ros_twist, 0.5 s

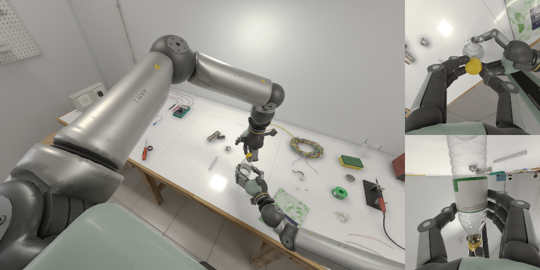R 592 69 116, 74 63 -22, -65 76 0, 49, tips 0 -35 144, 23 32 146, 0 32 146, -23 31 146. L 593 79 218, 1 0 -100, -77 -64 -1, 20, tips 0 21 144, 23 -14 146, 0 -17 147, -23 -78 145. Camera 127 40 767, 61 35 -71, 49 -87 0

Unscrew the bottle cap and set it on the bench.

right_twist: {linear: {x: 0.000, y: 0.000, z: 0.000}, angular: {x: 0.00, y: 0.00, z: 0.00}}
right_gripper: {position: 0.034}
right_thumb: {thumb_x: 0.000, thumb_y: 0.000, thumb_z: 0.000}
right_index: {index_x: 0.000, index_y: 0.000, index_z: 0.000}
right_middle: {middle_x: 0.000, middle_y: 0.000, middle_z: 0.000}
right_ring: {ring_x: 0.000, ring_y: 0.000, ring_z: 0.000}
left_twist: {linear: {x: -0.003, y: -0.002, z: 0.000}, angular: {x: 0.00, y: -0.01, z: 0.51}}
left_gripper: {position: 0.005}
left_thumb: {thumb_x: 0.000, thumb_y: -0.012, thumb_z: -0.011}
left_index: {index_x: 0.000, index_y: 0.011, index_z: -0.009}
left_middle: {middle_x: 0.000, middle_y: 0.011, middle_z: -0.007}
left_ring: {ring_x: 0.000, ring_y: 0.000, ring_z: 0.000}
